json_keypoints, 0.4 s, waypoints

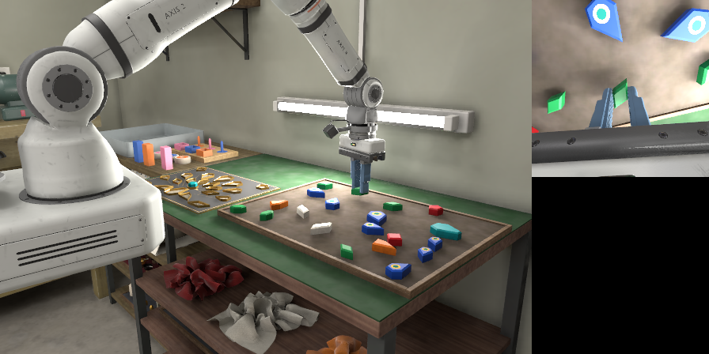R 686 -13 43, 0 1 -100, 8 100 1, 18. Base. Camera -53 -733 355, 53 81 -27, 83 -55 -3
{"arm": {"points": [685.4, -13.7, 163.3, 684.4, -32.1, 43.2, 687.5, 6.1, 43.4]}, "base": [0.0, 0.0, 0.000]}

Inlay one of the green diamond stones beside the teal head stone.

{"arm": {"points": [606.3, 121.2, 188.4, 609.3, 107.2, 68.3, 602.9, 136.0, 68.4]}, "base": [0.1, 0.0, 0.000]}
